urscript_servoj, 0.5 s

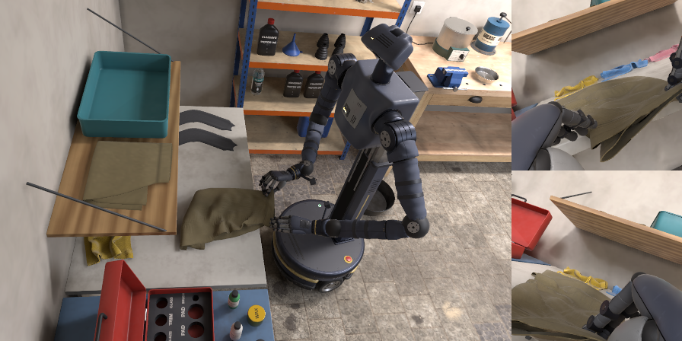R joints 0 9 -57 92 -81 -45 107, 456 59 834, 68 30 -67, 71 -8 70, 1, tips 15 33 125, 22 49 125, 4 50 125, -12 47 122, -28 70 109. L joints -4 56 -45 101 -107 -16 169, 434 210 804, 41 -47 -78, -82 18 -54, 96, tips 15 10 124, 21 -104 125, 4 -104 125, -13 -104 122, -27 -101 104. Torso joints 766. Base. Camera 1039 1058 2204, -31 -61 -73, -94 32 13
servoj([-0.0008, 0.1593, -0.9905, 1.6071, -1.4197, -0.7883, 1.8691]) # right
rq_move(252) # right
set_thumb([0.015, 0.033, 0.125]) # right
set_index([0.022, 0.049, 0.125]) # right
set_middle([0.004, 0.050, 0.125]) # right
set_ring([-0.012, 0.047, 0.122]) # right
set_little([-0.028, 0.070, 0.109]) # right
servoj([-0.0780, 0.9715, -0.7822, 1.7665, -1.8724, -0.2814, 2.9439]) # left
rq_move(0) # left
set_thumb([0.015, 0.010, 0.124]) # left
set_index([0.021, -0.104, 0.125]) # left
set_middle([0.004, -0.104, 0.125]) # left
set_ring([-0.013, -0.104, 0.122]) # left
set_little([-0.027, -0.101, 0.104]) # left
set_torso([0.766])
set_base([0.000, 0.000, 0.0000])

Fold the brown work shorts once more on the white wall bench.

servoj([-0.0014, 0.1600, -0.9906, 1.6083, -1.4192, -0.7878, 1.8689]) # right
rq_move(255) # right
set_thumb([0.016, 0.052, 0.119]) # right
set_index([0.020, 0.040, 0.122]) # right
set_middle([0.004, 0.045, 0.123]) # right
set_little([-0.028, 0.069, 0.109]) # right
servoj([-0.0431, 0.9465, -0.8277, 1.7352, -1.9255, -0.3201, 2.9737]) # left
set_ring([-0.012, -0.104, 0.122]) # left
set_little([-0.028, -0.103, 0.103]) # left
set_base([0.000, 0.000, 0.0003])
